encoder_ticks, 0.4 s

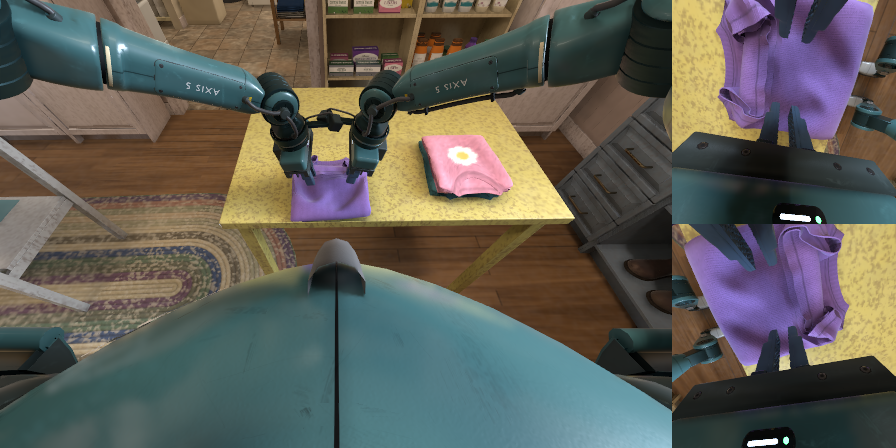R joints 104 15 -125 86 -74 47 153, 522 -35 860, 15 19 -97, 99 -2 15, 13. L joints 104 20 -125 89 -77 48 150, 518 61 859, 15 -17 -97, -99 3 -16, 14. Torso joints 365. Base. Head 0 56. Camera 100 0 1281, 56 0 -83, 0 -100 0
3234,2224,621,3022,1201,2585,3786,13,3235,2272,621,3060,1168,2592,3756,14,365,0,0,2048,2049,2686

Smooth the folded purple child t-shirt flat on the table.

3217,2218,617,3011,1200,2582,3782,12,3220,2267,618,3052,1168,2590,3752,12,365,0,0,2048,2049,2686
